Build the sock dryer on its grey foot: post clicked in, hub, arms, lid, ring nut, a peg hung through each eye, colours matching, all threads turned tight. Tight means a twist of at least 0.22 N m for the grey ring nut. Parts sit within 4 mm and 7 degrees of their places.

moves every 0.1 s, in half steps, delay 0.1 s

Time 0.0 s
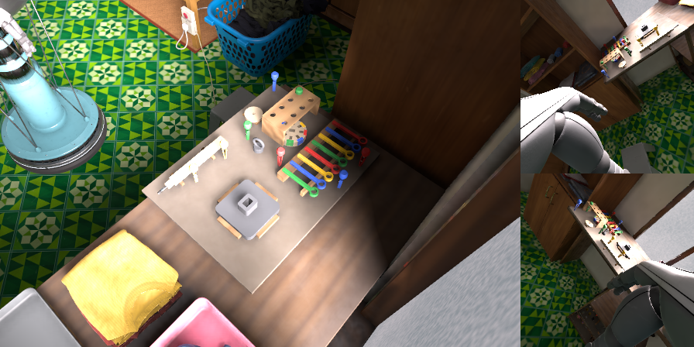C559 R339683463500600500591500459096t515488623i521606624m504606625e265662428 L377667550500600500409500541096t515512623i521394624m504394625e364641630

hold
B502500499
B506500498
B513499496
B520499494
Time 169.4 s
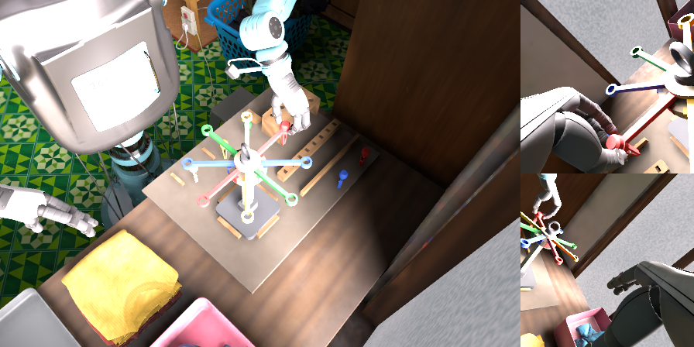C559 R417660322534594496593466489096t515488623i521606624m504606625e312644340 L517682396497600504426495567022t516474625i521437625m504439625e520623482

Lt499503500
Lt500499500
L500492500i500499500
L500480500t500498500
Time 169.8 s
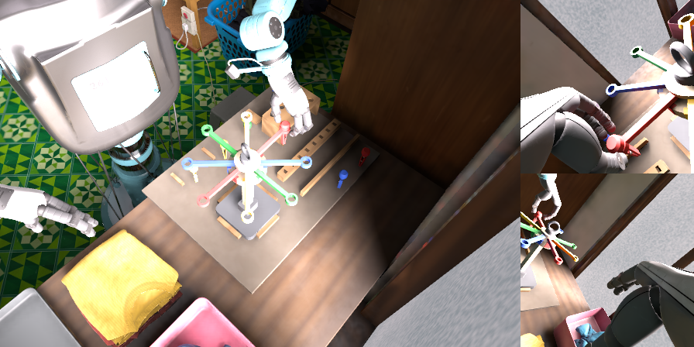C559 R417660322534594496593466489096t515488623i521606624m504606625e312644340 L517682396497600504426495567032t515478624i521431625m504431625e520623482

L500456500t500502500i500496500m500497500e493478504
L496428498e489464505
L487408492e485458496
L476400485e482454483
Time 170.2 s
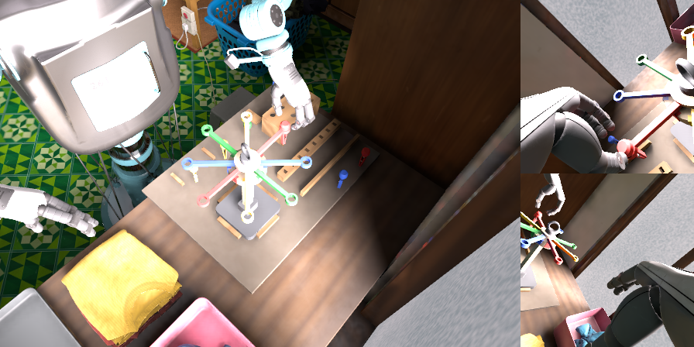C559 R417660322534594496593466489096t515488623i521606624m504606625e312644340 L517673396497600504426495567035t515478624i521428625m504428625e518618482

L456418474e479454466
L432450463e477458448
L412488455500498500500e476468432
L397518451500496500500e472474418
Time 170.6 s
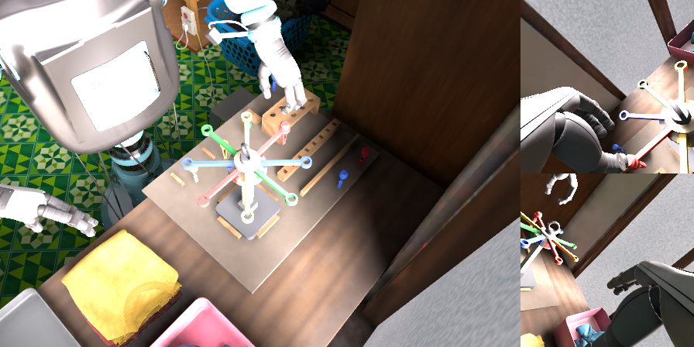C559 R417659322534594496593466489096t515488623i521606624m504606625e312644340 L508656391497600504426495567037t515479624i521427625m504428625e514609476

L388536452499494498500e465478408
L385544457497492499500e458484405
L385548464497492499500e450490403
L385550468499490498500e442494402
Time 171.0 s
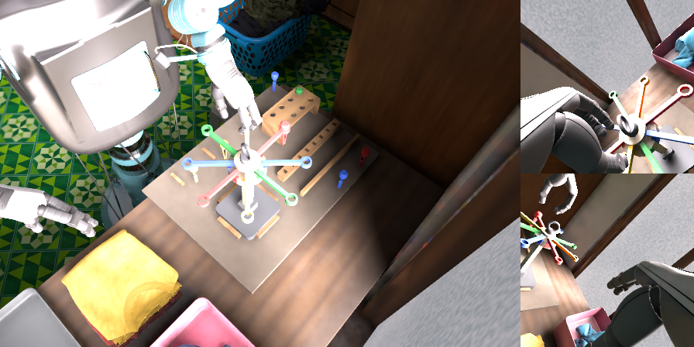C559 R417660322534594496593466489096t515488623i521606624m504606625e312644340 L485662381497600503423496564037t515479624i521427625m504428625e507604457

L384550474497490499500e433500403
L382552482497488499500e427504409
L390558497498488501500e426512417
L404564511500490500500e441532426
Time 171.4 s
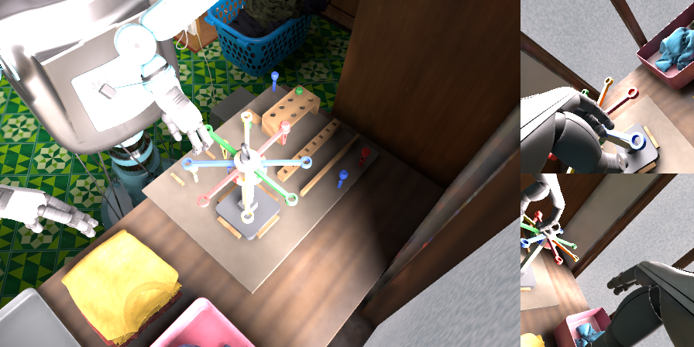C559 R417660322534594496593466489096t515488623i521606624m504606625e312644340 L461673375499600502419498558037t515479624i521427625m504428625e493604436

L433576530499490498500e475568437
L472588548499490498500e513600455
Re498500501 L509598557497492499500e538610477
L536600558497492499500e543592500
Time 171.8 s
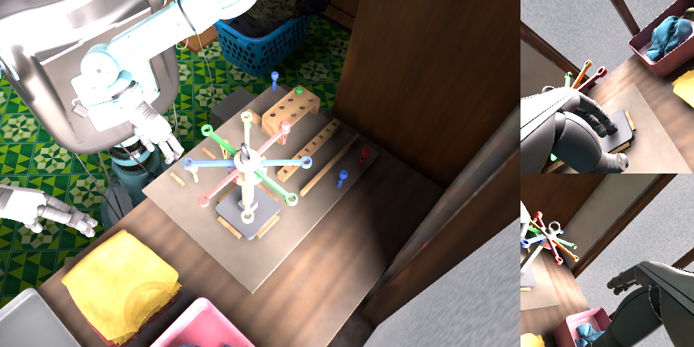C559 R417660322534594496593466489096t515488623i521606624m504606625e312644340 L446689381500600502414499552037t515479624i521427625m504428625e487617423

L548596554500492500500e546572515
L550584546500494500500e540562521
L541568533500496500500
L528546520
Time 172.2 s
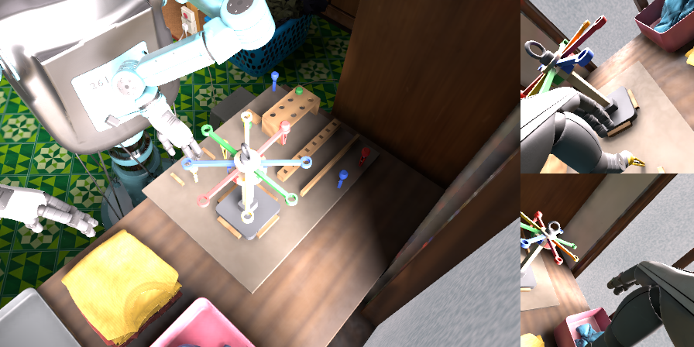C559 R417660322534594496593466489096t515488623i521606624m504606625e312644340 L455709392500600500412500547037t515479624i521427625m504428625e496634425

L517524511502498499500
hold
hold
hold
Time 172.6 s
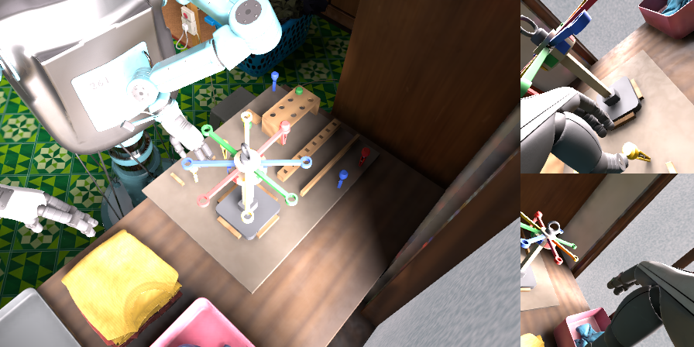C559 R417660322534594496593466489096t515488623i521606624m504606625e312644340 L459715395500600501411500546037t515479624i521427625m504428625e499638427

L499512498499500498500
L499524498
L500536500
L502540499
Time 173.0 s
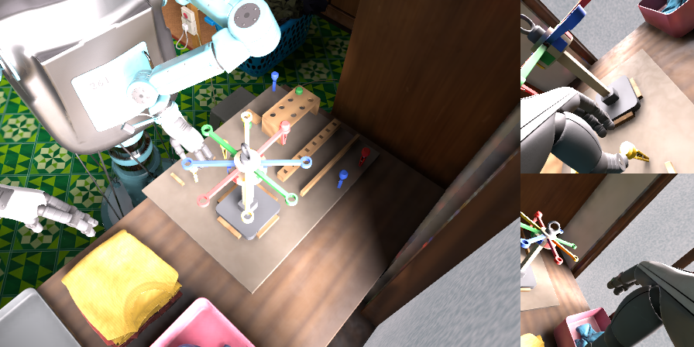C559 R417660322534594496593466489096t515488623i521606624m504606625e312644340 L459718395501600500411500546037t515479624i521427625m504428625e498640426

L500534500
L500522500t500497500i500502500m501502500
L499512498t500495500i500504500m501504500e501516502
L500504500m500504500
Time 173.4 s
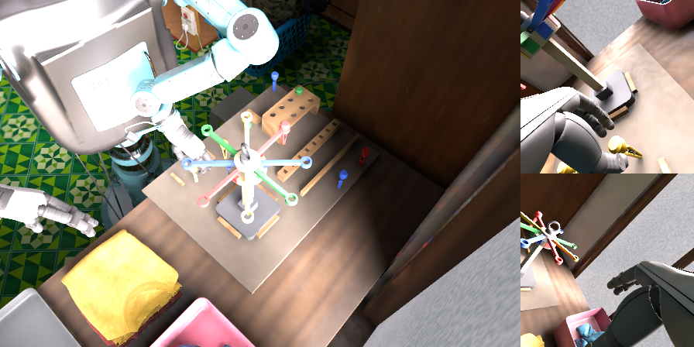C559 R417660322534594496593466489096t515488623i521606624m504606625e312644340 L459725395501600500411500546036t515479624i521427625m504428625e498645425

Lt500497500i500504500m500504500
Lt500497500i500504500m500504500
Lm500504500
Lt500497500i500504500m500504500
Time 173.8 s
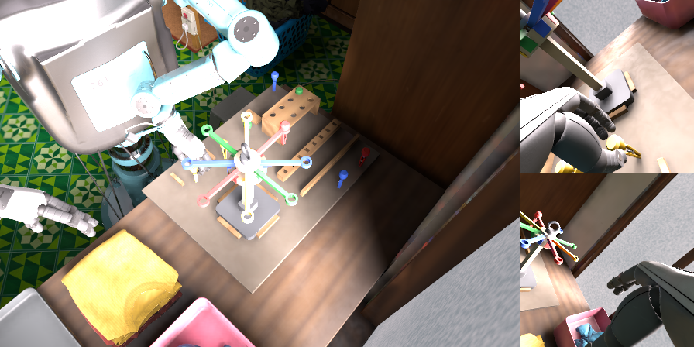C559 R417660322534594496593466489096t515488623i521606624m504606625e312644340 L459725395501600500411501546026t516474624i521433625m504433625e498646426

Lt500497500i500504500m500504500
Lt500497500i500504500m500504500
Lt500496500i500504500m500504500
Lt500501500i500499500m500504500
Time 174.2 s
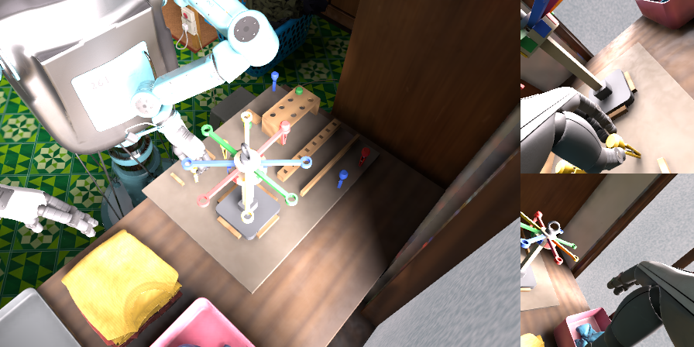C559 R417660322534594496593466489096t515488623i521606624m504606625e312644340 L459725395501600500411501546019t516471624i521437625m504438625e498646426

Lt500496499i500502499m500500499
Lt501488497i500507498m500502499
Lt501485496i500508498
Lm500504499
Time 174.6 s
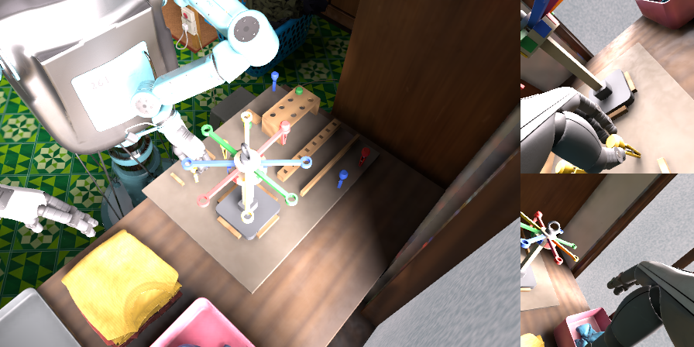C559 R417660322534594496593466489096t515488623i521606624m504606625e312644340 L459725395501600500411501546017t516470624i521438625m504439625e498646426

Li499509498m500506498
L500498500
L499486498i499509497
L498470497
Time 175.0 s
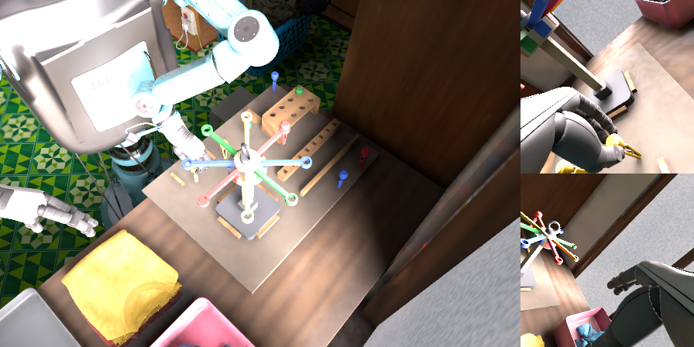C559 R417660322534594496593466489096t515488623i521606624m504606625e312644340 L459725395501600500411500546015t516469624i521438626m504440625e498646426

L490448492
L483424485t501486496
L484400477i500509497e492438498
L496382472e499422510
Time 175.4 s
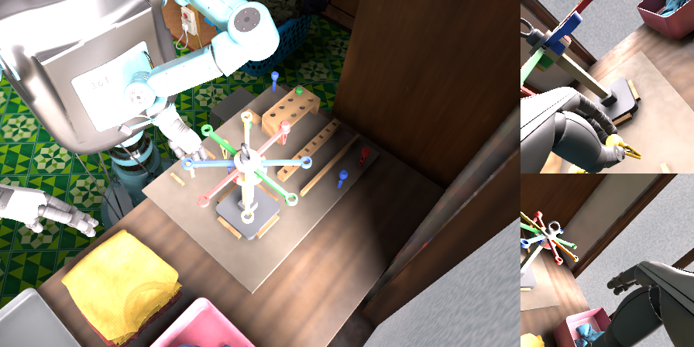C559 R417660322534594496593466489096t515488623i521606624m504606625e312644340 L457714393501600500411500546015t516469624i521438625m504440625e498640426

L512374468t501485496i499510497e506422523
L530374466t501483494i499511496m501506497e507402539
L542380462t501482494e509408547
L553384460i499512496e514432550
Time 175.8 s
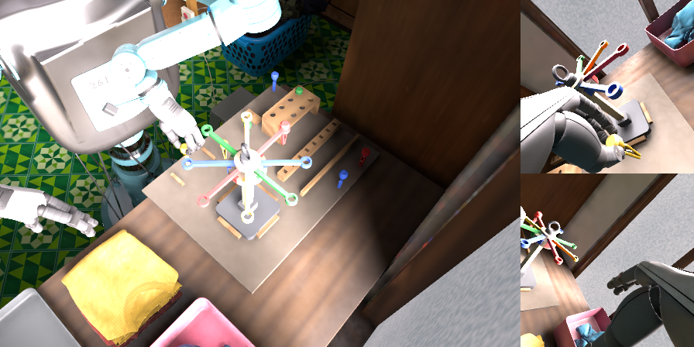C559 R417660322534594496593466489096t515488623i521606624m504606625e312644340 L459689386501600500411501546015t516469624i521438625m504440625e498622430

L565390457t501482494e518454548
L574398453e513464542
L580408447
L584416442
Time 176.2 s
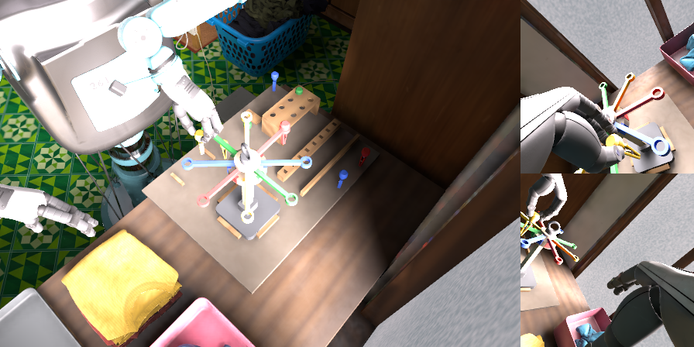C559 R417660322534594496593466489096t515488623i521606624m504606625e312644340 L472665377500600500411500546015t516469624i521438625m504440625e501611440

L588430430
L588446420
L575474404
L557500397497500499500
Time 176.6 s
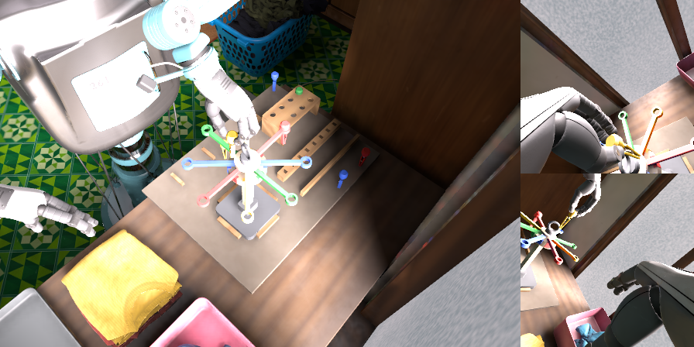C559 R417660322534594496593466489096t515488623i521606624m504606625e312644340 L491650363500600501411500546015t516469624i521438625m504440625e500609440

L527528403
L502544417499500498500
L492544445
L491534472
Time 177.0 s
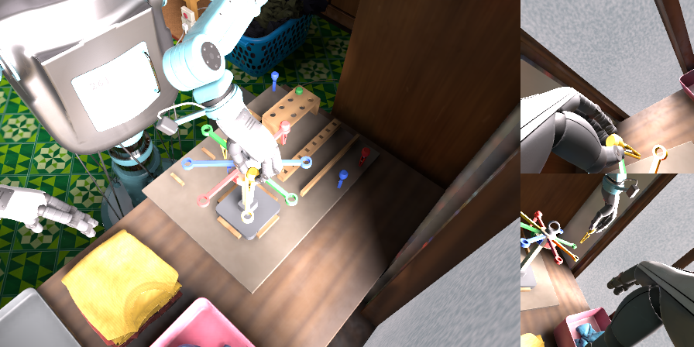C559 R417660322534594496593466489096t515488623i521606624m504606625e312644340 L498653343499600501411499545015t516469624i521438625m504440625e490616426

L494520492
L496508498
hold
hold
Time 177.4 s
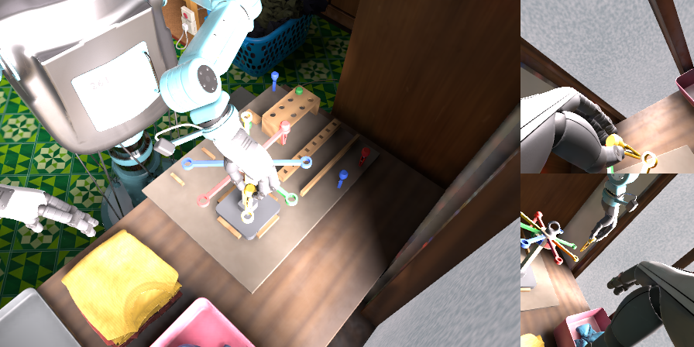C559 R417660322534594496593466489096t515488623i521606624m504606625e312644340 L497657340500600500411500545015t516469624i521438625m504440625e488618423

hold
L496510498497500495500
L492520498494500492500
L493532500
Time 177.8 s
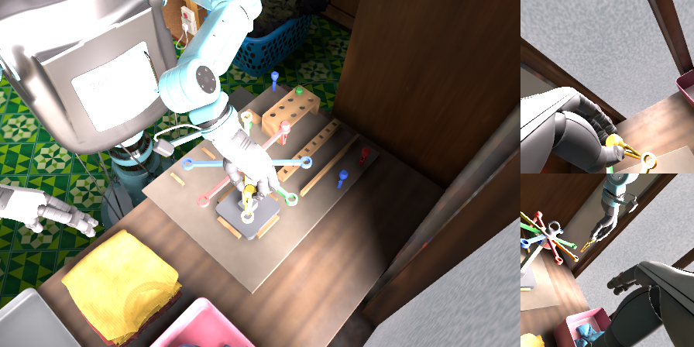C559 R417660322534594496593466489096t515488623i521606624m504606625e312644340 L497658340501600499411502546015t516469624i521438625m504440625e488619423

L497540499
L500542500
L500538500
L500536500e510512501
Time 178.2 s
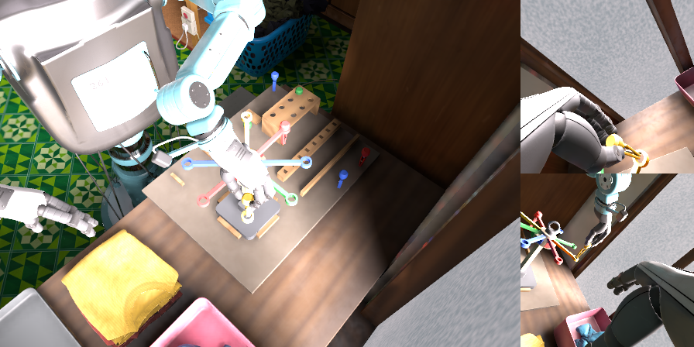C559 R417660322534594496593466489096t515488623i521606624m504606625e312644340 L496666339504600498411504545015t516469624i521438625m504440625e490622423

L500538500e504512499
L500538500e506516501
L500536500e506516501
L502532499
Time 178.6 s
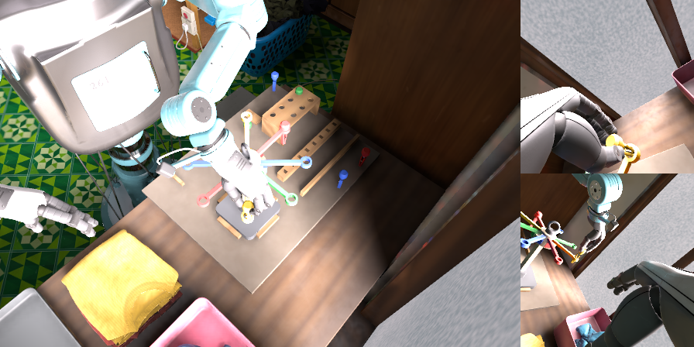C559 R417660322534594496593466489096t515488623i521606624m504606625e312644340 L496674340504600498411504546015t516469624i521438625m504440625e492625423

L500530500
L500536500
L502536499
L502536499
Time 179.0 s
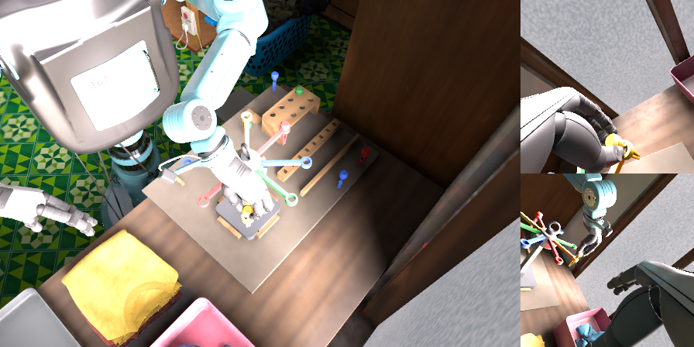C559 R417659322534594496593466489096t515488623i521606624m504606625e312644340 L496678339504600497411505545015t516469624i521439625m504440625e492628423

L501534502500500500500
L501528502
L502522499
hold
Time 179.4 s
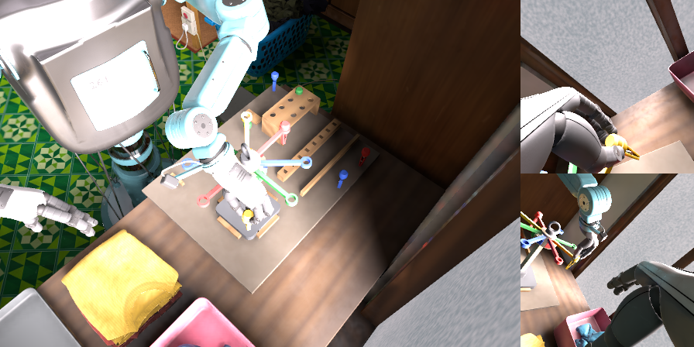C559 R417659322534594496593466489096t515488623i521606624m504606625e312644340 L496682339504600496411505545015t516469624i521439625m504440624e493630423

hold
hold
L504510499
L507502500
L512502499
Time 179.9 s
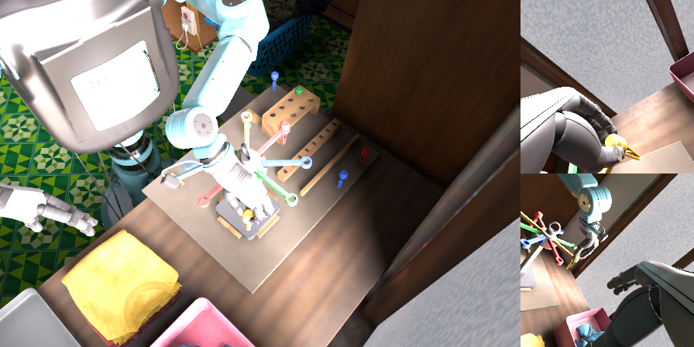C559 R417659322534594496593466489096t515488623i521606624m504606625e312644340 L496682339504600497411505545015t516469624i521439625m504440624e493630423

L513502501
L510502501
hold
L497504499
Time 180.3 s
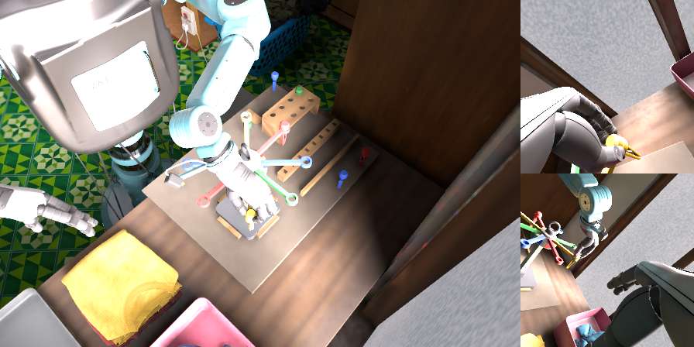C559 R417659322534594496593466489096t515488623i521606624m504606625e312644340 L498682340504600497411505545015t516469624i521439625m504440624e493630423

L492504498t500486496i500509497m500504499
Lt500495499i500503499m500501500
Lt500501500i500499500m500500499
Lt500502500m500499500
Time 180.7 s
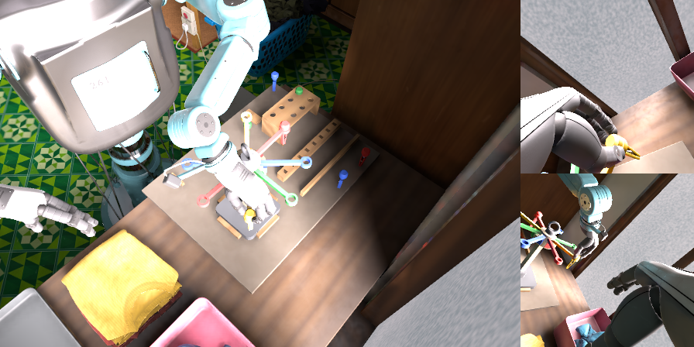C559 R417659322534594496593466489096t515488623i521606624m504606625e312644340 L497682340504600497411505545016t516470624i521438625m504440625e493630423

Lt500502500i500499500m500498500
Lt500502500i500498500m500498500
Lt500505500i500494500m500493500
Lt500504500m500492500
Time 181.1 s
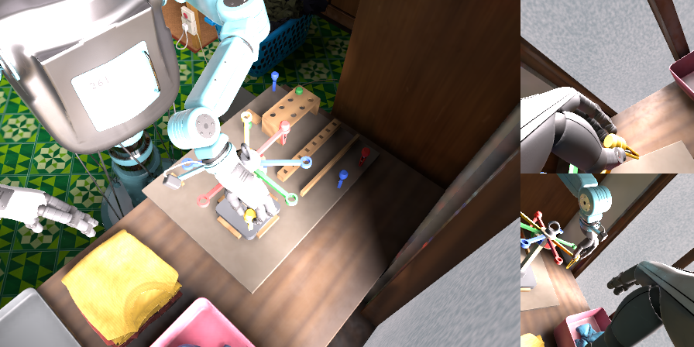C559 R417660322534594496593466489096t515488623i521606624m504606625e312644340 L497682339504600497411505545020t516472624i521436625m504437625e493630423

Li500496500
Lt499501500m500498500
L500498500
L500486500
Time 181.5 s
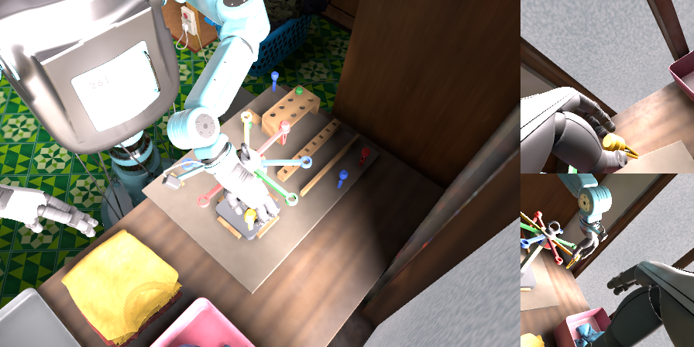C559 R417660322534594496593466489096t515488623i521606624m504606625e312644340 L497682339504600497411505545031t516476624i521431625m504430625e493630423

L502476503t500503500i500497500m500497500
L516472513e513480516
L533474528500502500500i500497500e531480532
L561476548500504500500e554482555
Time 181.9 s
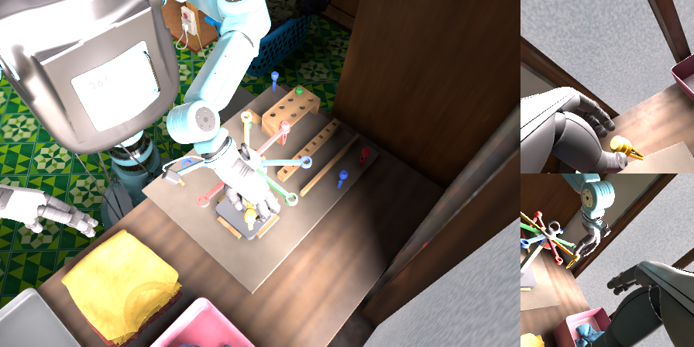C559 R417660322534594496593466489096t515488623i521606624m504606625e312644340 L498678341504600497411505546035t515478624i521429625m504428625e494627424

L582482565501506502500e567484575
L596488575501508502500e570490588
L601496579501510502500e567500593
L602508581502512503500e559510593
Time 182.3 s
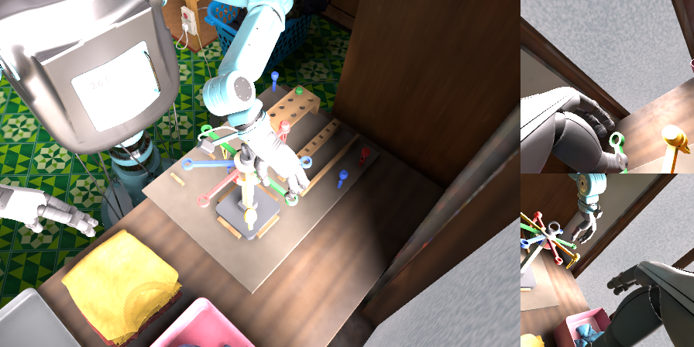C559 R417659322534594496593466489096t515488623i521606624m504606625e312644340 L513674353503600497413504549037t515479624i521427625m504427625e506624439

L601518579502512503500e551518594
L599534576503512501500e541524586
L595548574503512501500e533532582
L586566568501512502500e526540572
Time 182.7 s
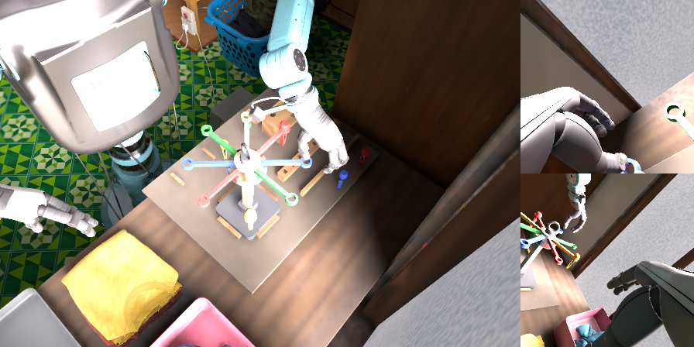C559 R417660322534594496593466489096t515488623i521606624m504606625e312644340 L535678370502600498418503557037t515479624i521427625m504427625e517627459

L577582562501512502500e519544562
L565598555501512502500e514548546
L555604547501510502500e509548535
L543600539502506499500e504544521
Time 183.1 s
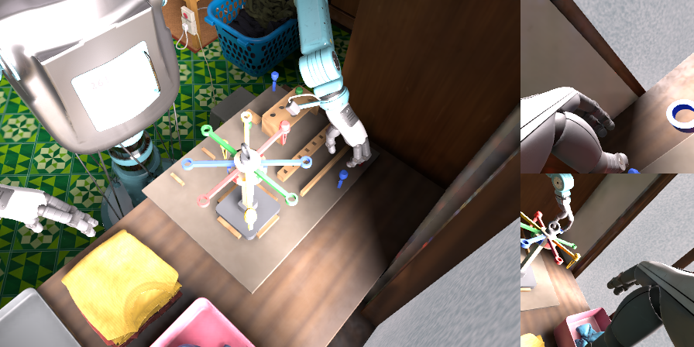C559 R417660322534594496593466489096t515488623i521606624m504606625e312644340 L551695384500600499423501564037t515479624i521427625m504427625e522637472

L532590529500504500500e502540511
L518566519
L509542511
L504518502
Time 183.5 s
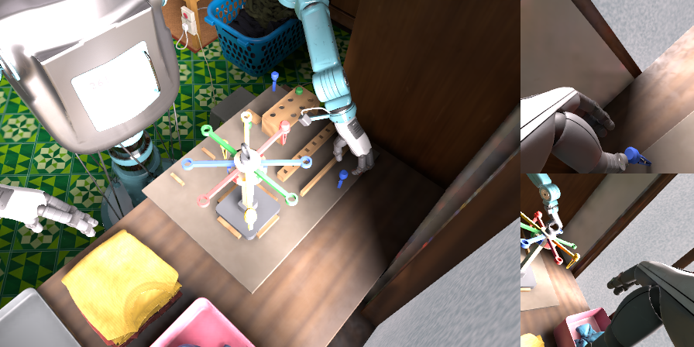C559 R417660322534594496593466489096t515488623i521606624m504606625e312644340 L558713391500600500426500567037t515479624i521427625m504427625e522645475

hold
hold
hold
L497510499
L497522499502502499500
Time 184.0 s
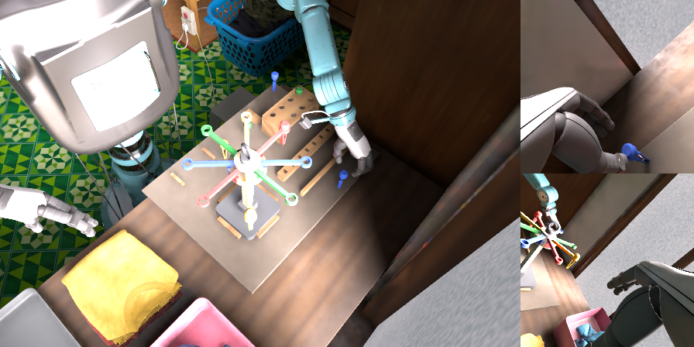C559 R417660322534594496593466489096t515488623i521606624m504606625e312644340 L559716391500600499426500567037t515479624i521427625m504427625e522646475

L498534501
L500536500
L500532500
L500522500t500497500i500503500m500502500
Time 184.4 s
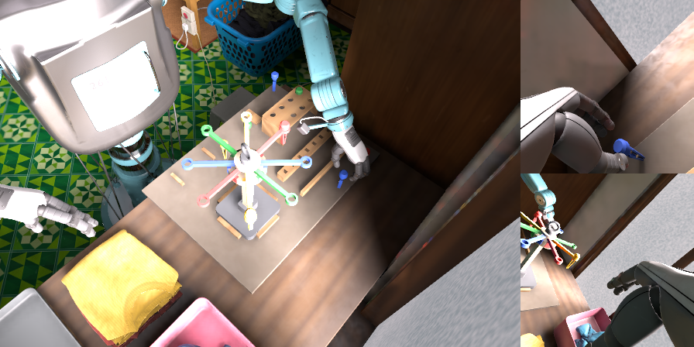C559 R417660322534594496593466489096t515488623i521606624m504606625e312644340 L558722391500600500426500568037t515479624i521427625m504427625e522649474

L500512500t500495500i500505500m500504500
Li500505500m500504500
Lt500496500i500505500m500504500
Lt500497500i500505500m500504500
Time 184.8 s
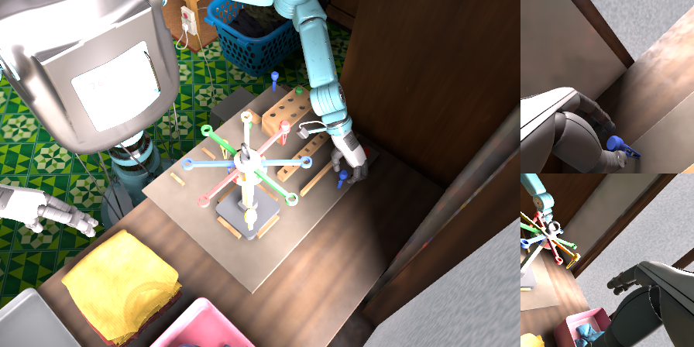C559 R417660322534594496593466489096t515488623i521606624m504606625e312644340 L558725391500600500426500568029t515475624i521431625m504430625e522651473

Lt500497500i500505500m500504500
Lt500497500i500505500m500504500
Lt500496500i500505500m500504500
Lt500496500i500505500m500504500
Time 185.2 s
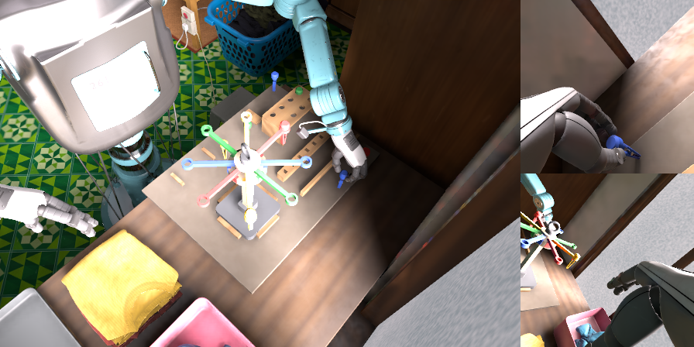C559 R417660322534594496593466489096t515488623i521606624m504606625e312644340 L558725391500600500426500568020t515471624i521437625m504435625e522651473

Lt500501500i500500499m500504500
Li500499499m500504500
Lt500494499i500505499m500500499
Lt501485496i500510498m500501499
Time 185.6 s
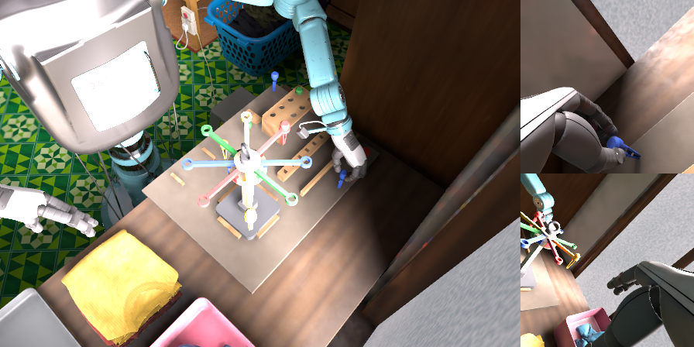C559 R417660322534594496593466489096t515488623i521606624m504606625e312644340 L558725391500600500426500568019t515472625i521439625m504439625e522651473

hold
Lt501486496i499509497m500504499
Li499510496
L500498500t502486496
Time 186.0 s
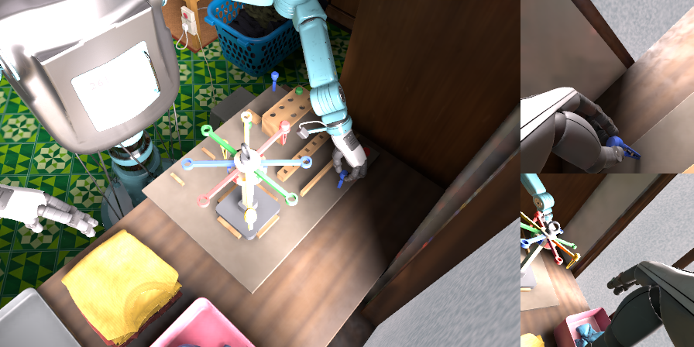C559 R417660322534594496593466489096t515488623i521606624m504606625e312644340 L558725391500600500426500568015t515469624i522440626m504438625e522651473

L500486500m501504498
L500468500t502485496i499510497
L499438498500502500500
L495410496500504500500t502484495i499511496e503452512
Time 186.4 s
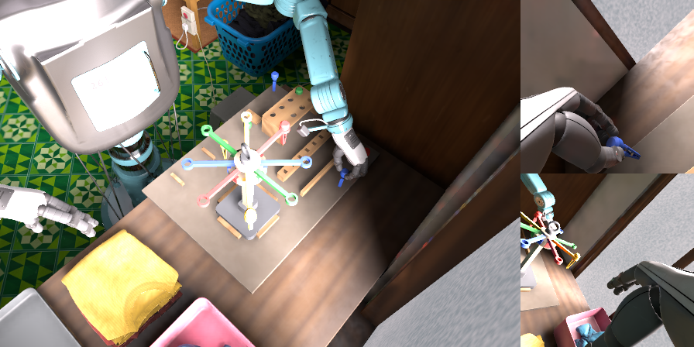C559 R417660322534594496593466489096t515488623i521606624m504606625e312644340 L558721391500600500426500567015t515469624i521441625m504439625e522649474

L486386486500512500500
L473376477500520500500i499512496m500505498
L457378471501524502500t503483495
L443384466501524502500t503482494
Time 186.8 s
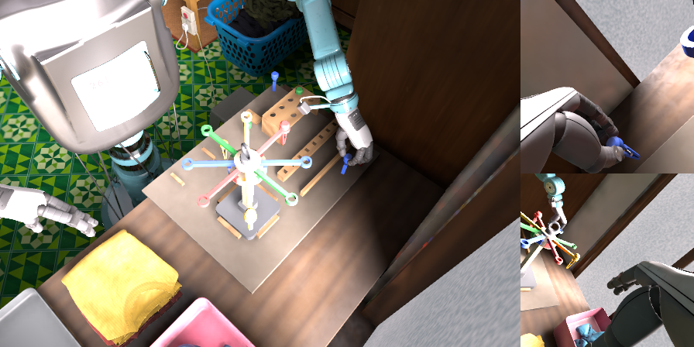C559 R417660322534594496593466489096t515488623i521606624m504606625e312644340 L555699388501600500432501573014t515469624i521441625m504439625e522639477

L434388462500522500500i499513495e492446481
L428390461500518500500
L427394462501510502500t503481494
L430402463501504502500i499514495
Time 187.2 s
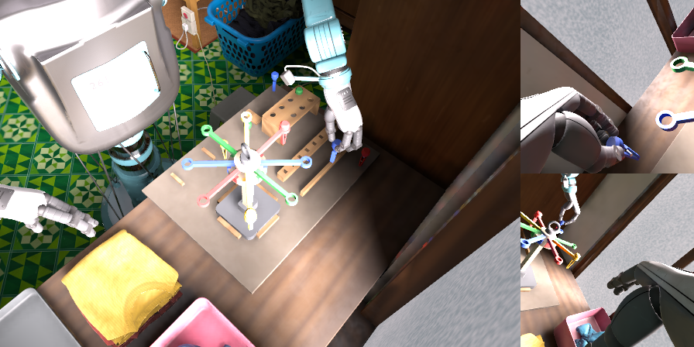C559 R417660322534594496593466489096t515488623i521606624m504606625e312644340 L542675380501600500445500583014t515469624i522441626m504439625e521628474

L440420468
L453444473
L472474483
L487498492t501491496m500503499
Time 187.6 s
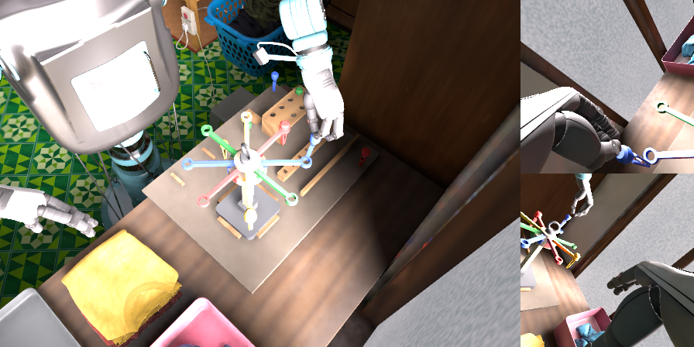C559 R417660322534594496593466489096t515488623i521606624m504606625e312644340 L529658374500600501446500584000t516458621i521449623m504442623e518620466

L496506498t499507503i500496502m500498502
Lt499505503i500499502m500500502
Lt499503503i500501502m500501502
L500500500t500498501i500503500m500504501
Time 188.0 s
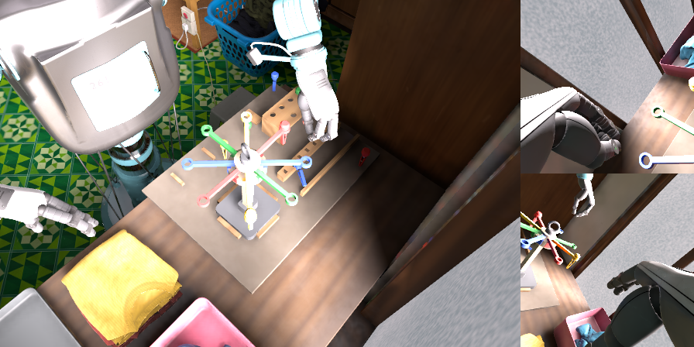C559 R417660322534594496593466489096t515488623i521606624m504606625e312644340 L527658372500600500446500584002t515462623i521446625m504443625e517620465

Lt500496500m500504500
Lt500495500m500505500
Lt501493498i499506499m500502499
L501498502t501491497i499507498
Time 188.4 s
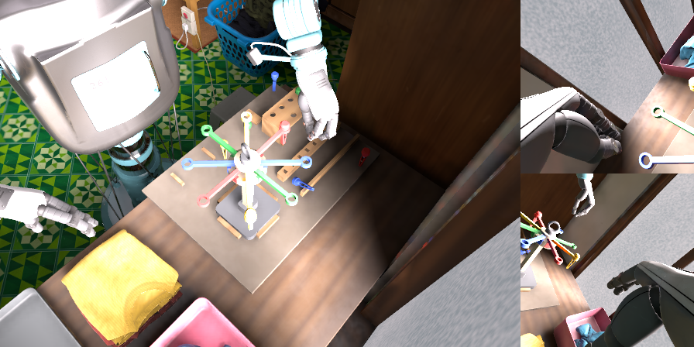C559 R417660322534594496593466489096t515488623i521606624m504606625e312644340 L527658372500600500446500584000t515460625i522448625m504447625e517620465

L506492513t501500498i499500499m500494499
L513484527t500513500i500486500m500485501
L521474556t500520501i500479501m500482501
L527468583500502500500t500518501i500481500m500485501
